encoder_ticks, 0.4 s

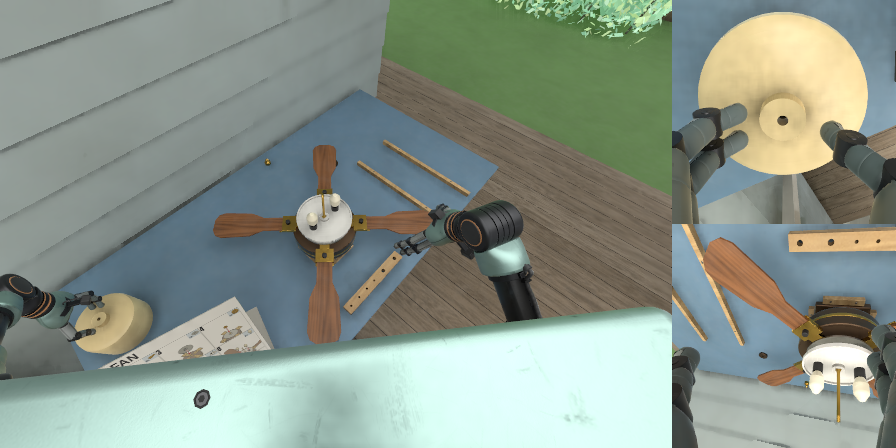R joints -16 20 135 20 -88 -115, 417 -253 337, 48 10 -87, -59 77 -23, 126, tips 0 -75 146, 12 74 147, -12 74 147. L joints 5 49 44 55 -66 -27, 334 666 134, 0 0 -100, -99 -15 0, 55, tips 0 37 145, 12 -36 147, -12 -36 147. Torso joints 931. Base. Camera 118 -5 916, 50 -5 -87, -10 -99 0
1871,2280,3588,2277,1050,743,126,0,-75,146,12,74,147,-12,74,147,2109,2604,2550,2676,1296,1737,55,0,37,145,12,-36,147,-12,-36,147,931,0,0,2048

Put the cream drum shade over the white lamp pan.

1870,2280,3590,2277,1051,744,126,0,-75,146,12,74,147,-12,74,147,2156,2573,2471,2644,1328,1696,56,0,37,145,12,-36,147,-12,-36,147,931,0,0,2048
